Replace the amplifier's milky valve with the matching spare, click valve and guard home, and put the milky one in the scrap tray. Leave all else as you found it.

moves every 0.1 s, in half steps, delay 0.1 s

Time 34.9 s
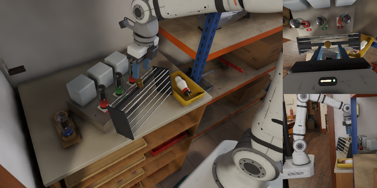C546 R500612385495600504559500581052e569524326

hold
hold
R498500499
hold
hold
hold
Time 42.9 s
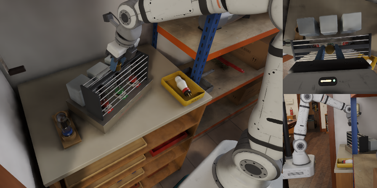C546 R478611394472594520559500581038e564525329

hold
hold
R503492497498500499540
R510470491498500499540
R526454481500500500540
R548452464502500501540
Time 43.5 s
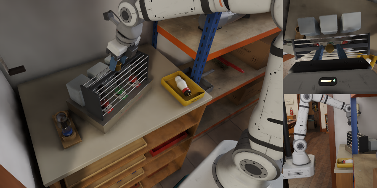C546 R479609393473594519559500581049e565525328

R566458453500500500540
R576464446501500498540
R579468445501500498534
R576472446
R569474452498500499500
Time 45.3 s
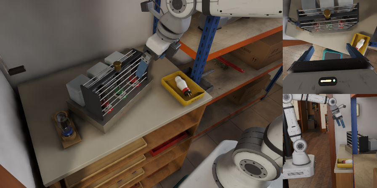C546 R507594373473594520559500581110e595524304

done
